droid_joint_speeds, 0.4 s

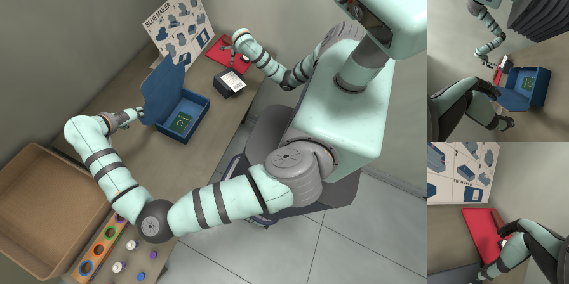R joints 16 17 -2 119 37 -146 124, 434 -348 874, 9 -2 -100, 36 -93 5, 75, tips 13 -5 104, 17 83 105, 3 84 105. L joints 57 57 -38 75 145 -90 -70, 553 225 984, 30 -28 -91, 34 92 -17, 48, tips 13 -9 105, 18 -69 106, 3 -70 105. Torso joints 260. Base. Camera 173 421 1574, 16 -39 -91, -88 -47 5

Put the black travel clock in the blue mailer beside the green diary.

[0.01, -0.02, 0.45, -0.23, -0.08, -0.08, 0.22, 0.06, 0.000, 0.000, 0.000, 0.000, 0.000, 0.000, 0.000, 0.000, 0.000, 0.00, 0.00, 0.00, 0.00, 0.00, 0.00, 0.01, 0.41, 0.000, 0.000, 0.000, 0.000, 0.000, 0.000, 0.000, 0.000, 0.000, -0.002, 0.000, 0.000, 0.000]
